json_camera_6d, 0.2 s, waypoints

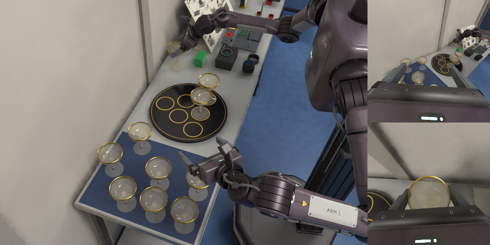R -38 -348 1682, -66 37 65, 20 -75 63, 91. L 48 71 979, -46 -41 79, 88 -34 34, 110. Camera 1178, 1 -64 -76
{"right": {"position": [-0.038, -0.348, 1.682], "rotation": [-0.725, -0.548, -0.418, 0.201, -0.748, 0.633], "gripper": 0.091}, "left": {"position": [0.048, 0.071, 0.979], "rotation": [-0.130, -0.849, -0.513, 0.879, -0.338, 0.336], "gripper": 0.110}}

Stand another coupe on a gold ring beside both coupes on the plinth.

{"right": {"position": [-0.033, -0.350, 1.651], "rotation": [-0.723, -0.549, -0.419, 0.201, -0.748, 0.633], "gripper": 0.082}, "left": {"position": [0.048, 0.072, 0.979], "rotation": [-0.129, -0.848, -0.513, 0.879, -0.337, 0.337], "gripper": 0.110}}
